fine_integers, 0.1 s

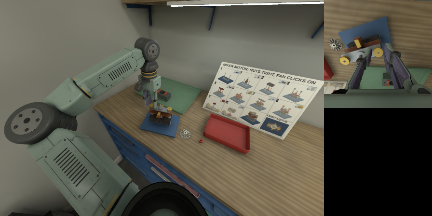R 659 79 1002, 0 0 -100, 51 86 0, 31. Base. Head 3 42. Camera 239 4 1350, 74 4 -67, 5 -100 0
65893,7852,100210,-8225,-30312,53,3094,0,0,0,522,7325

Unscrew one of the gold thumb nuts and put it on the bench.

65889,7856,100217,-4877,-31032,54,1329,-12,-4,0,523,7320
